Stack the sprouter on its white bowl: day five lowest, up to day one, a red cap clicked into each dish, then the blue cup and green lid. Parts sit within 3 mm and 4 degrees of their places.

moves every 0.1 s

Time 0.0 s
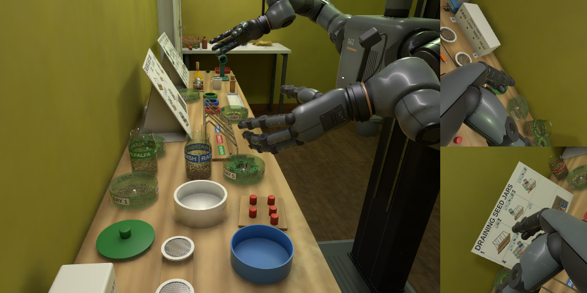C525 R507533533430528434445537575096t517487622i529606624m506607625r482607621e609513612 L526545390436516575564456563096t517513622i529394624m506393625r482393621e653567374

hold
L500499500
L499497501503500501500
L498493503507499502500
L496488504511498503500e499500499
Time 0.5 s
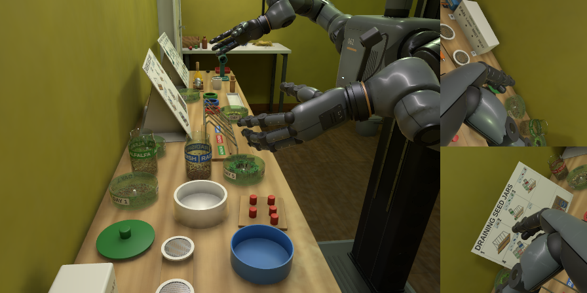C525 R507533533430528434445537575096t517487622i529606624m506607625r482607621e609513612 L526544390436511576564454561096t517513622i529394624m506393625r482393621e652567374

L495482505516497504500e498498498
L494478505520497505500e497500499
L494474505525497505500e495502499
L494470503530497506500e494502499
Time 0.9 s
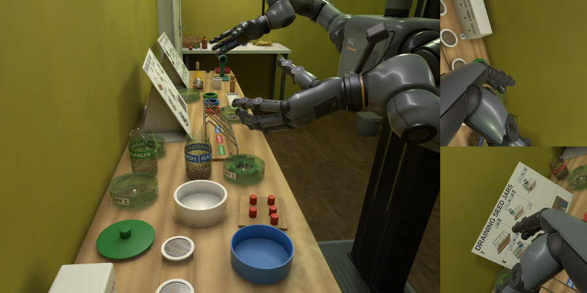C525 R507533533430528434445537575096t517487622i529606624m506607625r482607621e609513612 L523533392433484572565442548096t517513622i529394623m506393625r482393621e651567373

L494467501535498506500e494502499
L494466498540498505500e493502499
L495465493544498505500e492503499
L496467489547500505500e492504499
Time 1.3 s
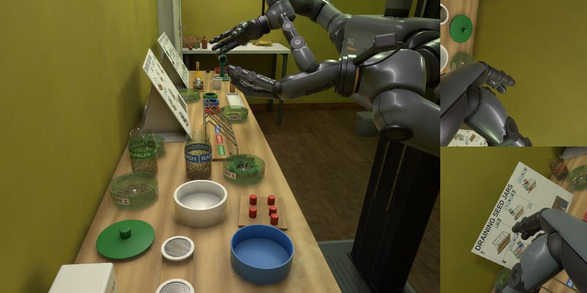C525 R507533533430528434445537575096t517487622i529606624m506607625r482607621e609513612 L521517390433442547569429511096t517513622i529394623m506393625r482393621e648568373

L496469484551501504500e491503499
L496473479555502503500e491502499
L495479474558503503500e490502499
L495485471559504504500e490504499
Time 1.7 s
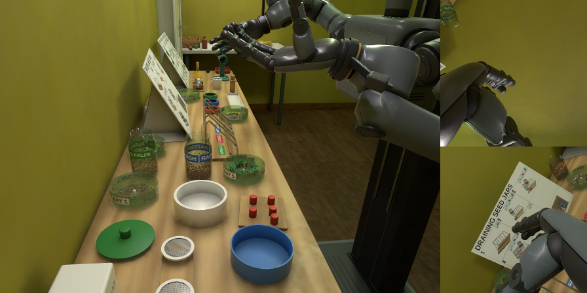C525 R507533533430528434445537575096t517487622i529606624m506607625r482607621e609513612 L519504379437423490571447454096t517513622i529394623m506393625r482393621e644569372

L494492469561505504500
L493501469562506503500e490501498
L493508471563506504500e491500498
L492516473564505505500e491499498
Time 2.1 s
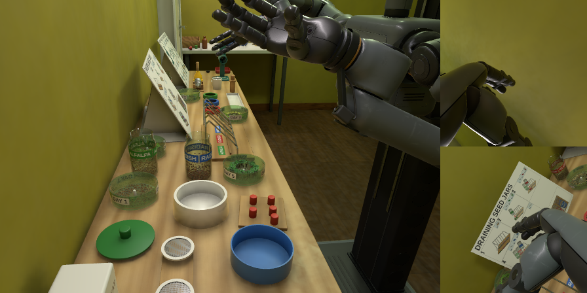C525 R507533533430528434445537575096t517487622i529606624m506607625r482607621e609513612 L515505363436458435567512427096t517513622i529394623m506393625r482393621e639569371

L492522477563504505500e491499498
L492527481562503505500e491499498
L492531485560500506500e491499497
L493534489557498506500e492497497
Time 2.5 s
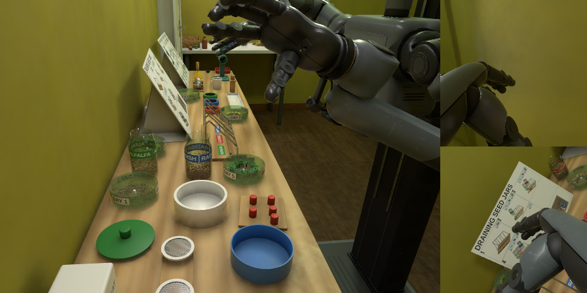C525 R507533533430528434445537575096t517487622i529606624m506607625r482607621e609513612 L512519354434522428561572467096t517513622i529394623m506393625r482393621e635569370

L494535494555496506500e492498498
L496536497553493505500e491499498
L498536501550491505500e492499498
L500534503545489504500e493498498
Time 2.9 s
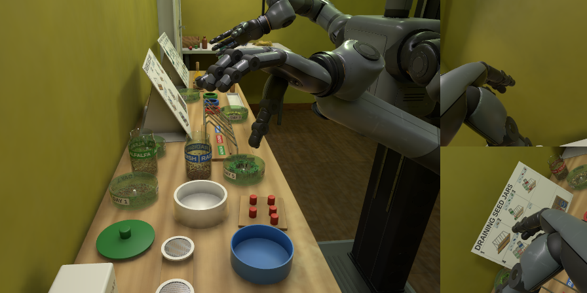C525 R507533533430528434445537575096t517487622i529606624m506607625r482607621e609513612 L510537354436565459554576537096t517513622i529394623m506393625r482393621e632569369

L501532504541487503500e493497498
L503532506537486501500e493497498
L504529506532486500500e494497498
L505526507529485500500e494497498
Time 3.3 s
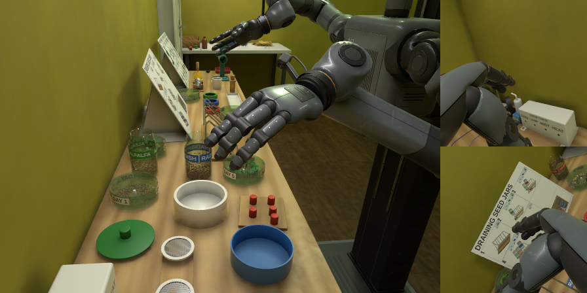C525 R507533533430528434445537575096t517487622i529606624m506607625r482607621e609513612 L511552357440579488539542582096t517513622i529394623m506393625r482393621e629568369

L506523507525485499500e495498498
L507520506520487499500e495498499
L507517505516488498500e496498499
L506514505514490498500e496498499
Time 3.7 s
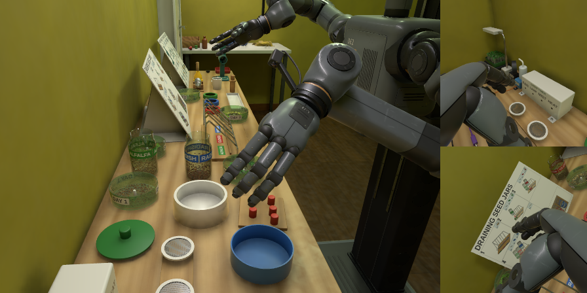C525 R507533533430528434445537575096t517487622i529606624m506607625r482607621e609513612 L514561360442581502520512597096t517513622i529394623m506393625r482393621e627567368

L505511504510492498500e497499499
L504508503507494499500e498499499
L502504502504496499500e499499499
hold
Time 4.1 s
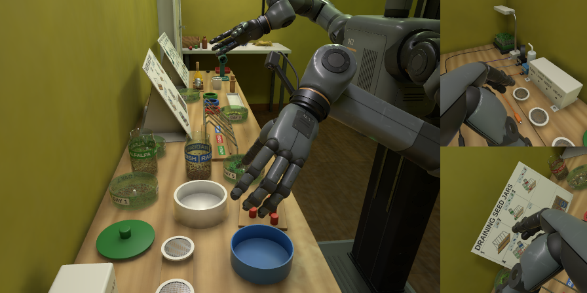C525 R507533533430528434445537575096t517487622i529606624m506607625r482607621e609513612 L516565362443582506511501599096t517513622i529394623m506393625r482393621e626567368

L500500500
hold
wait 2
R500500499498500500500
R501500496493499498500
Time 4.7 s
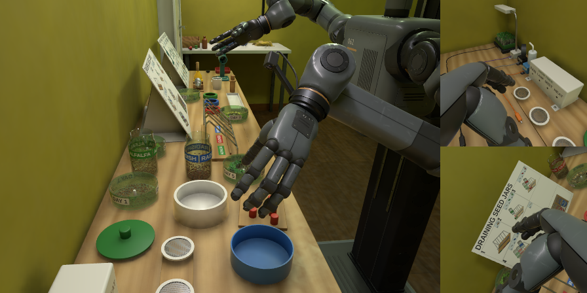C525 R507533532430527434445539574096t517487622i529606623m506607625r482607621e609513613 L516565362443582506511500599096t517513622i529394623m506393625r482393621e626567368

R501500493487499497500
R501498490481499495500
R501496487475498493500
R501492486468498492500
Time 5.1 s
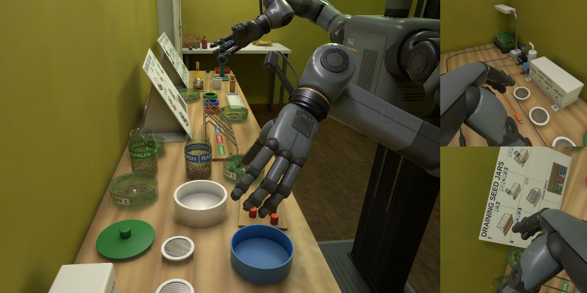C525 R507531527433510426448565556096t517487622i529606623m506607625r482607621e609514613 L516565362443582506511501599096t517513622i529394623m506393625r482393621e626567368

R501488486461499491500e502513502
R499481487454500489500e502516504
R496474491448501488500e501516503
R492467498443502486500e501516503
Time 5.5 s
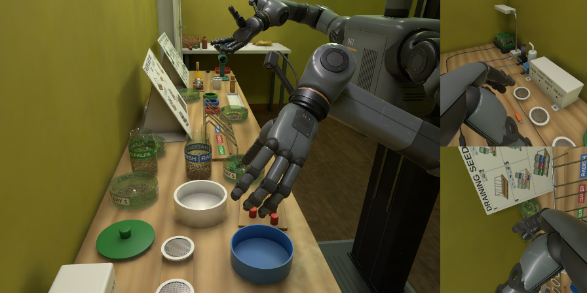C525 R506521522430469436462592496096t517487622i529606623m506607625r482607621e609520614 L516565362443582506511501599096t517513622i529394623m506393625r482393621e626567368

R487462508438503485500
R482460521434504485500
R477462535430505484500
R471468550427507484500
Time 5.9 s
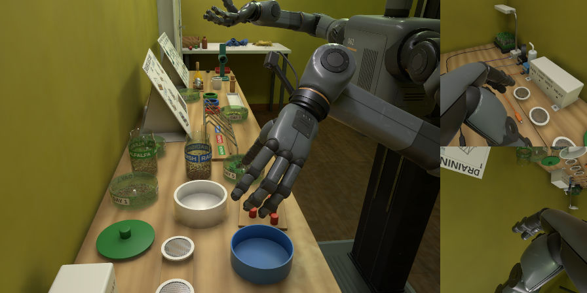C525 R497503536416446490477551417096t517487622i529606623m506607625r482607621e609527615 L516565362443582506511501599096t517513622i529394623m506393625r482393621e626567368

R467480562426509485500 L500500500
R467493572425510487500
R471505577423511489500e493526498
R480514574422510491500e495526497
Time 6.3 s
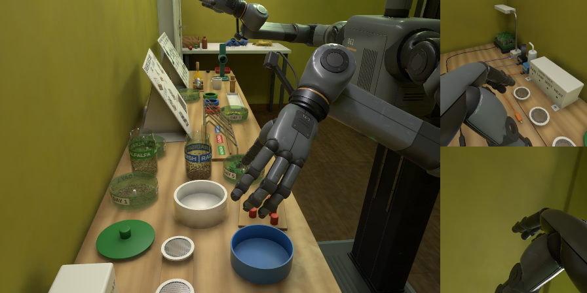C525 R483503569412488546464452420096t517487622i529606623m506607625r482607621e607537614 L516565362443582506511501599096t517513622i529394623m506393625r482393621e626567368

R491521568421510494500e496532495
R497532558423511496500e495533493
R499545546426513496500e493530492
R501554533432514494500e492528491 L500500500501500500500
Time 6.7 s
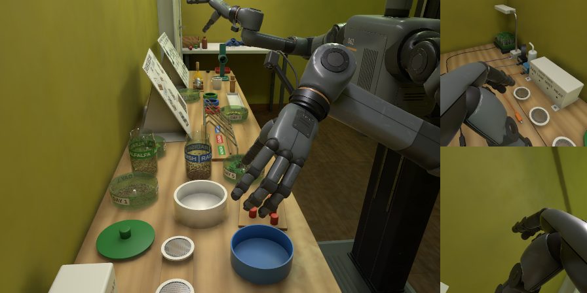C525 R482518590420542542454411503096t517487622i529606623m506607625r482607621e605551612 L516565362443582506511501599096t517513622i529394623m506393625r482393621e626567368

R503560521439515493500e492527490
R506561509447515491500e492524490
R508558499453515490500e492521490
R509552492460514489500e491518490
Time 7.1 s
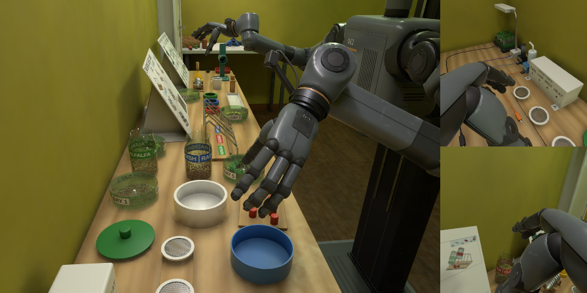C525 R485548593434575503456458580096t517487622i529606623m506607625r482607621e602562607 L516564362443582506511500599096t517513622i529394623m506393625r482393621e626567368

R510543487469512490500e492514491
R510537486475510490500e494512493
R509528487481507491500e494509494
R507520490487505493500e495506495
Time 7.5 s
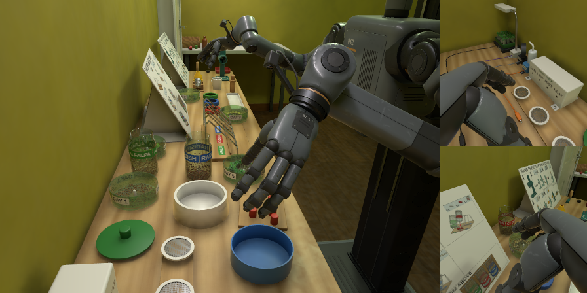C525 R490563587444581484465495594096t517487622i529606623m506607625r482607621e599568604 L516565362443582506511500599096t517513622i529394623m506393625r482393621e626567368

R504511493492503496500e497503497 L500500500
R502505497497501498500
hold
hold
R500499500
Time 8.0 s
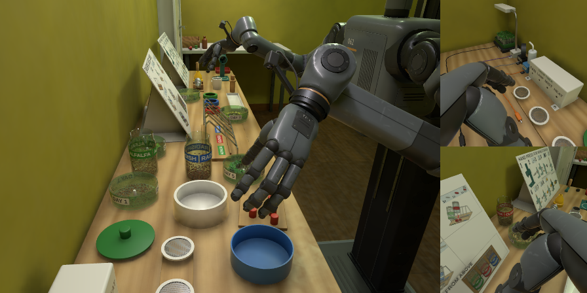C525 R491565586446582481467500594096t517487622i529606623m506607625r482607621e599568603 L516565362443582506511500599096t517513622i529394623m506393625r482393621e626567368

R500497500 L500497500
R500491500e499492500 L500491500e501491500
R500484500e500483500 L500484500e501483500
R500478500e499478500 L501478500e501479500
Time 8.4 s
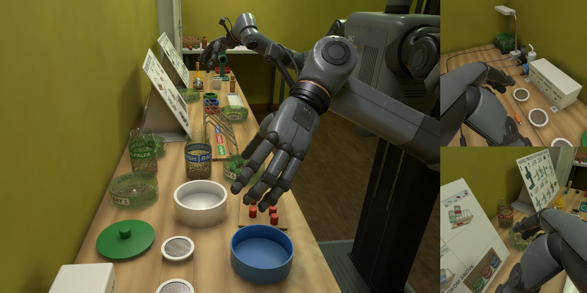C525 R490561586446582481467500594096t517487622i529606623m506607625r482607621e598565603 L516561362443582506511500599096t517513622i529394623m506393625r482393621e626563368

R501474500e497478500 L501474500e498478499
R500476500e497479500 L500476500e499479499
R499480500e499480500 L500480500e500481500
R500482500e500481500 L500482500e500481501
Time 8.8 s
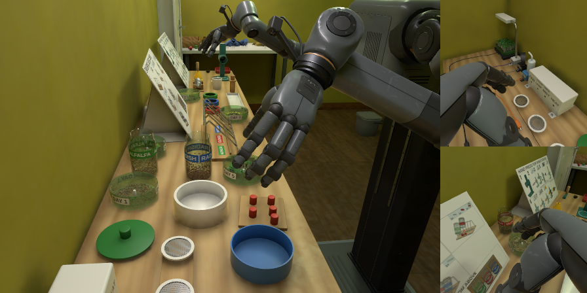C525 R490551586446582481467500594096t517487622i529606623m506607625r482607621e598556603 L516551362443582506511500599096t517513622i529394623m506393625r482393621e625554368

R501480500e500480500 L500481500e500480500
R501481500e500481500 L500481500e501481500
R500481500e499481500 L500481500e500481500
R500482500e499481499 L500481500e500481500
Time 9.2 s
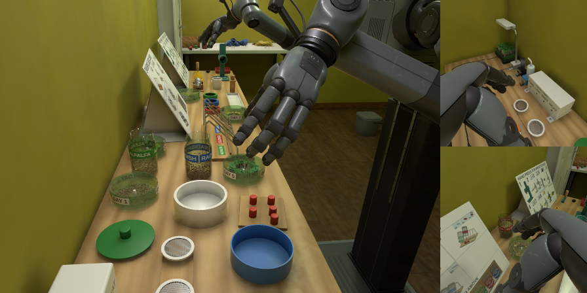C525 R491542586446582481467500594096t517487622i529606623m506607625r482607621e598547603 L516542362443582506511500599096t517513622i529394623m506393625r482393621e625545368

R500481500e500481500 L500481500e501481501
R500483500e501481500 L500483500e502481501
R500487500e502482500 L500488500e503483501
hold
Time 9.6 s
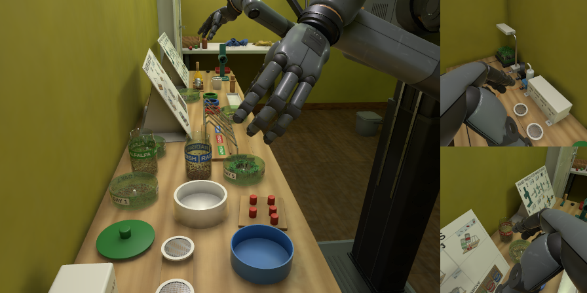C525 R491535586446582481467500594096t517487622i529606623m506607625r482607621e598539603 L516535362443582506511500599096t517513622i529394623m506393625r482393621e626537368

L500499500
hold
hold
hold
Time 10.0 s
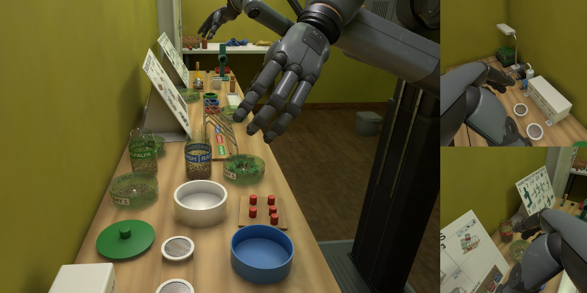C525 R490535586446582481467500594096t517487622i529606623m506607625r482607621e599539603 L516535362443582506511500599096t517513622i529394623m506393625r482393621e626537368

B501500499
B506500489
B514500472
R498501501 L497501501 B523499454
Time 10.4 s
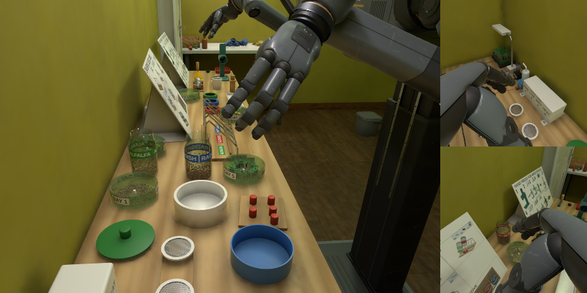C525 R492534590445582483470499595096t517487622i529606623m506607625r482607621e600538604 L510534365443582508514500599096t517513622i529394623m506393625r482393621e619537368

R497503503 L495501503 B528499445
B527499447
B522499458
B513500476
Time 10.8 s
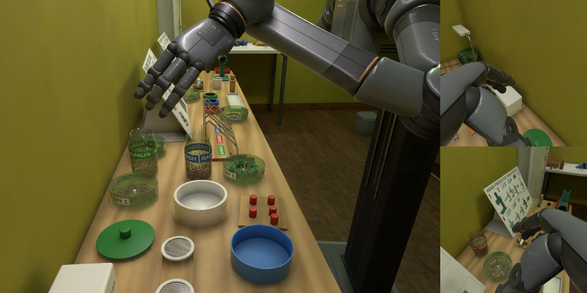C525 R496536612443582492485500599096t517487622i529606623m506607625r482607621e607539608 L479535387446582517529500596096t517513622i529394623m506393625r482393621e589537372

R504496497 L505498497
L505499496
hold
R499500500
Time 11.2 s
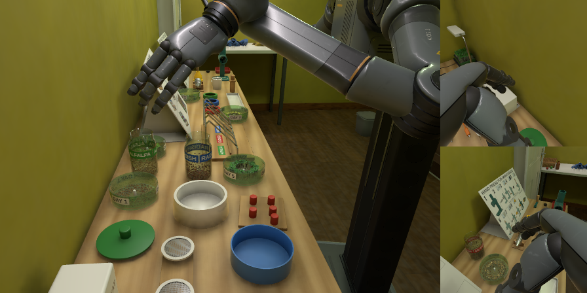C525 R498534612443582492486500599096t517487622i529606623m506607625r482607621e607539608 L479535388445582518530500595096t517513622i529394623m506393625r482393621e587537372

hold
hold
hold
hold
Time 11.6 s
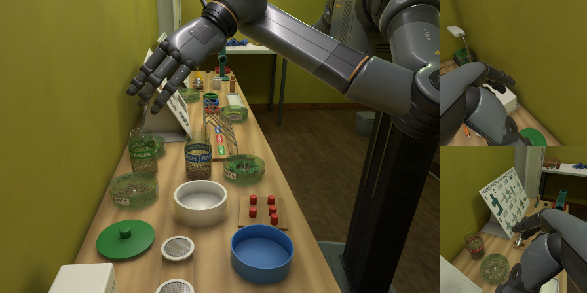C525 R497535613443582492486500599096t517487622i529606623m506607625r482607621e607538608 L478535388446582517530500595096t517513622i529394623m506393625r482393621e587537372

hold
hold
L500503511500501500500t500495501i499505501m500506500r501506500
L500506522500502499500t500489502i499511501m500511500r501511500
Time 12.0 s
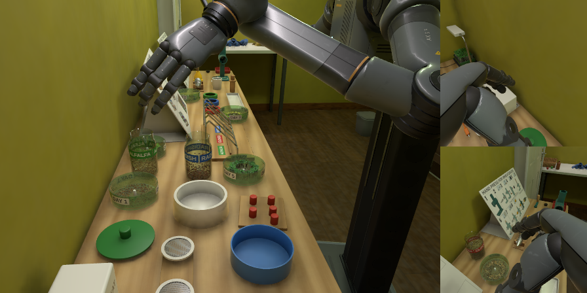C525 R497535612443582492486500599096t517487622i529606623m506607625r482607621e607538608 L478535390446582518531500595096t517512622i529395624m506394625r482394621e587537373

L501509532499503499500i499511501m500512500r501512500
L502513541499504499500t500488500i499512500m500512500r501512500
L504517545500504499500t500489500i499512500m500512500r501512500e491504504
L507521545500505499500t500490500i499512500m500512500r501512500
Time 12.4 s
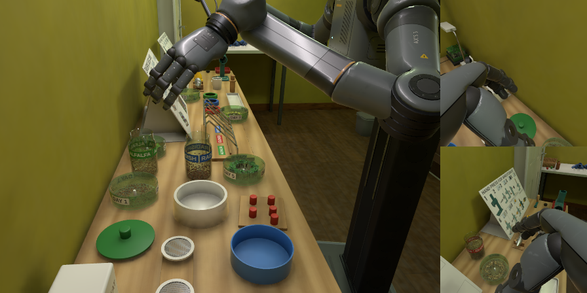C525 R497535613443582492486500599096t517487622i529606623m506607625r482607621e607538608 L479541407448583520535500594070t517497624i527411625m506410625r484410621e582539375

L512524541499505499500t500488500i499512500m500512500r501512500
L516527539500505499500t500488500i499512500m500512500r501512500
L520530535500505498500t500490500i499512500m500512500r501512500e506509504
R500500499 L523532532500505498500t500491500i499511500m500512500r501512500e510507502
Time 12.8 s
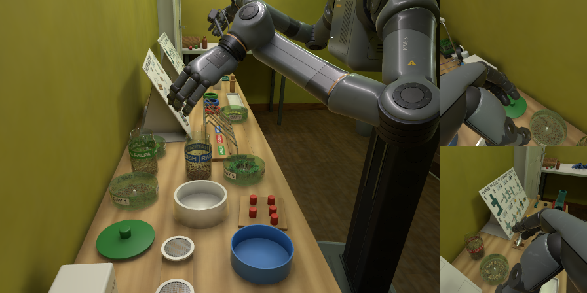C525 R498535613443582492486500599096t517487622i529606623m506607625r482607621e607539608 L486553424451584522542500591042t517484624i526426625m506425625r485425621e583543377

L525534528500505499500t500491500i499506500m500505500r500505500e514507502
L526535525500505499500t500491500i500504500m500505500r500505500e517507502
R501499501 L528536522499505499500t500492498i499507498m500504499r500502500e519506502
L530536520499505499500t500499500i500501500m500502500e521504500
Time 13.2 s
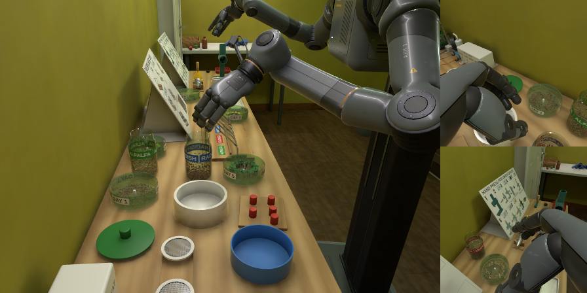C525 R497535612443582492486500599096t517487622i529606623m506607625r482607621e607538608 L496566434453585525547501588027t517475624i525433625m506431625r486432621e590546378

R500500500 L532537516500505498500t500496499i500502499e523501498
L532537512500505498500t501487497i500506499m500503499e525499497
L531536510500505499500t500499500i500501500m500501500e523498498
L529533509500504499500t499503501i500497501e520498499
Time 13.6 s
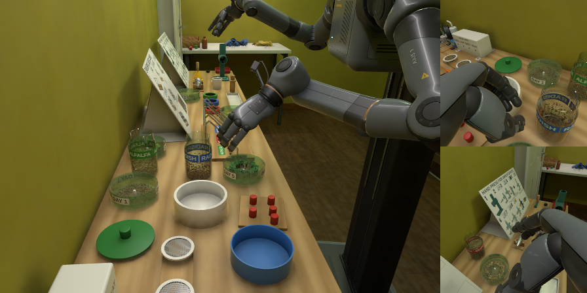C525 R497535612443582492486500599096t517487622i529606623m506607625r482607621e607539608 L512584441457586527554501584012t518466622i525439623m506435624r486433621e600546377

L523525507500503499500m500498501e515498500
L516518505500502499500e510499500
L508510503m500499500
L502503501t500501500
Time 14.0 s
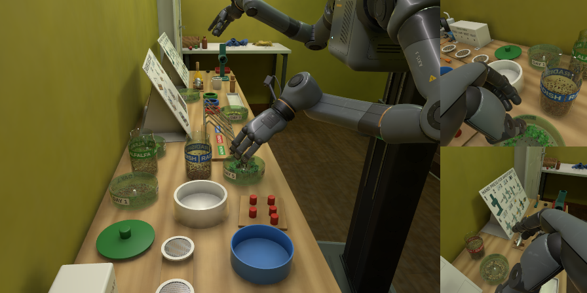C525 R498535612443582492486500599096t517487622i529606623m506607625r482607621e607539608 L519592443458586528557500582023t516473624i525434625m506433625r486433621e605546377

R500500500
hold
hold
L495506496
L491512492
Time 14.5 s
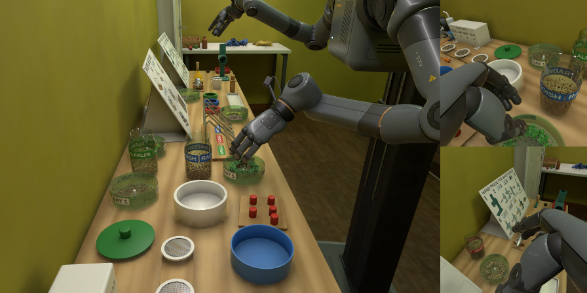C525 R498535613443582492486500599096t517487622i529606623m506607625r482607621e607539608 L519593443459586529557500582023t516473624i525434625m506433624r486433621e605546377

L489516491
L490518492
L493519495500501500500
L497519498e498502501
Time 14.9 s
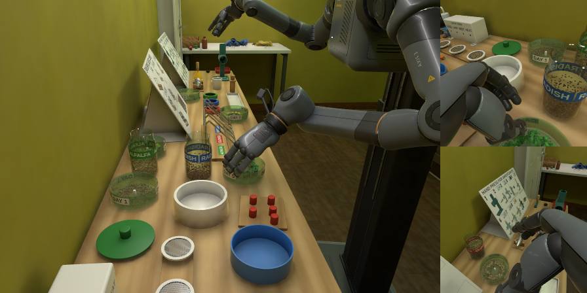C525 R497535612443582492486500599096t517487622i529606623m506607625r482607621e607539608 L514601440459587529557500582023t516473624i525434625m506433624r486433621e604546378

L500516499500500500500e498502502
L501512499
L501508500
hold
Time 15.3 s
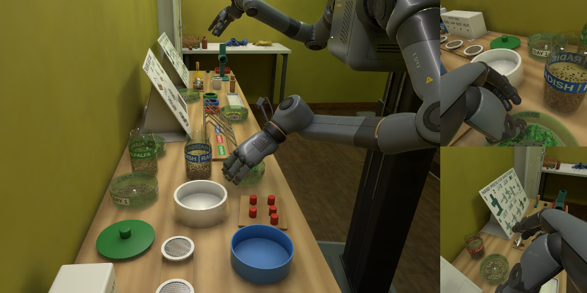C525 R498535613443582492486500599096t517487622i529606623m506607625r482607621e607538608 L514606440459586529557500582022t518472623i525434625m506433624r486433621e604547378

Lt499496500i500505500m500505500r500505500
hold
Li499505500m500505500r500505500
Lt499496500i499506500m500505500r500506500
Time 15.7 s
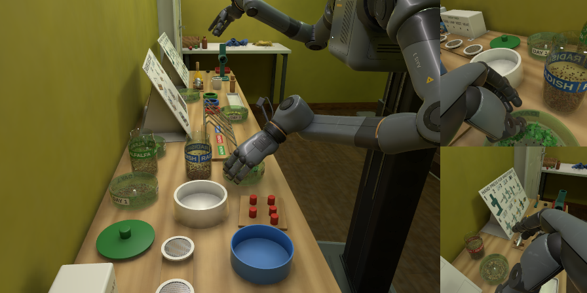C525 R498535613443582492486500599096t517487622i529606623m506607625r482607621e607538608 L515606440459586529558500582015t518470623i525438625m506438625r486438621e604547378

Li499505500m500505500r500505500
Lt499496500i499506500m500505500r501506500
Lt498496500i499506500m500505500r501506500
Lt498495500i499506500m500505500r501506500
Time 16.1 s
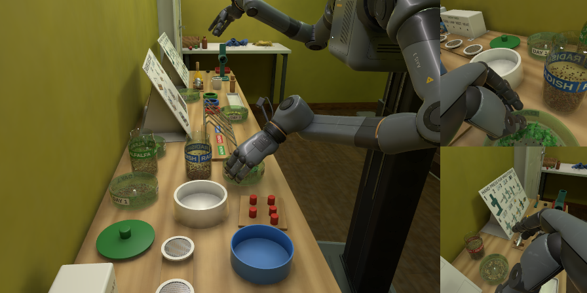C525 R498535613443582492486500599096t517487622i529606623m506607625r482607621e607538608 L515606440459586529558500582008t519468624i524444625m506443625r487443621e604547378

Lt498495500i500501500m500500499
Lt498494500i500500499
L499501500t499494500m500498500
Lt501493498i499506498m500502500r500503500
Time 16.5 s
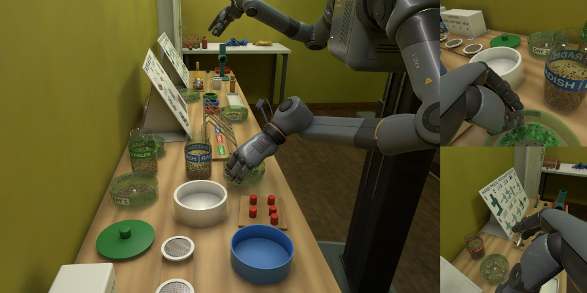C525 R497535612443582492486500599096t517487622i529606623m506607625r482607621e607539608 L514607440459587529557500582001t517462624i524446625m506444624r487448621e604548378

Lt503479490i499515494m500507497r500504500
Lt505467481i498524489m500511495
Lt506463478i498524488m500511495r501507496
Li498524488r501508496
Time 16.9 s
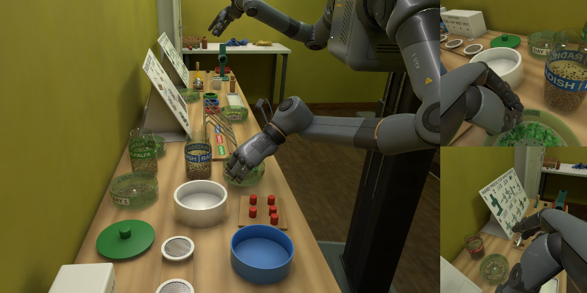C525 R497535612443582492486500599096t517487622i529606623m506607625r482607621e607538608 L514607439459587529557500582000t516459622i524448625m506447623r487451622e604548378

hold
L500494500i498524487r500505497
L501484499r500505498
L503477491500499500500
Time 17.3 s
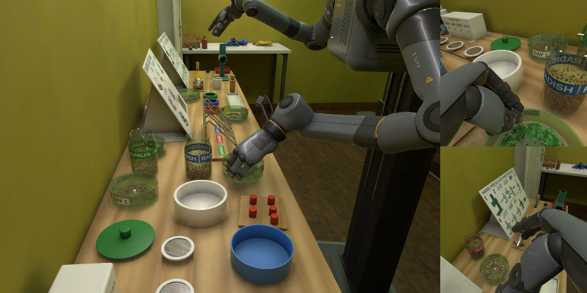C525 R497535613443582492486500599096t517487622i529606623m506607625r482607621e607538608 L514603439459587529557500582000t516459623i524448625m506448623r487452621e604547378

L507473478500498500500e508473482
L510472467500497500500e512460476
L512474461500497500500e516452476
L508476458500497500500e517449480
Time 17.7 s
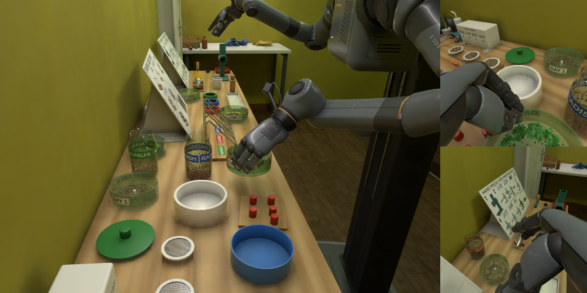C525 R497535612443582492486500599096t517487622i529606623m506607625r482607621e607538608 L518592426458587527554500584000t516459623i524448625m506448623r487452621e609531369

L500478456500496500500e521460489
L490482457500496500500e516472495
L480487458500496500500e504480496
L469493464500496500500e490491496
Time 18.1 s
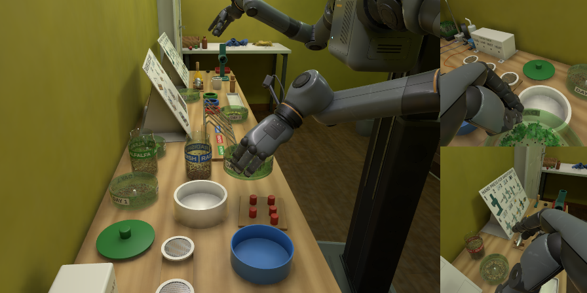C525 R498535613443582492486500599096t517487622i529606623m506607625r482607621e607539608 L516585410457587526550500586000t516459623i524448625m506448623r487452621e615516365

L460500472500496500500e477506498
L456506480499496501500e470518501
L457510488499496500500e469525504
L464510494500496500500e472524506
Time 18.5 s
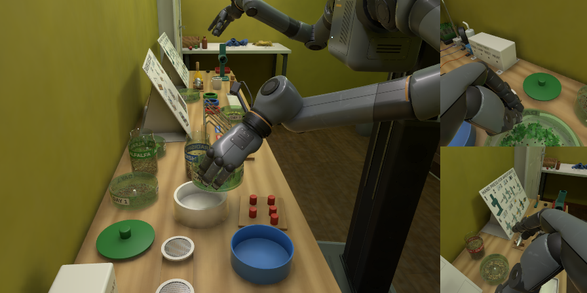C525 R497535612443582492486500599096t517487622i529606623m506607625r482607621e607538608 L498586398455587523545500589000t516459623i524448625m506448623r487452621e604522365

L473508497
L483505498500499500500
hold
R500500499 Lt508464479i498525487m500508496r500506497
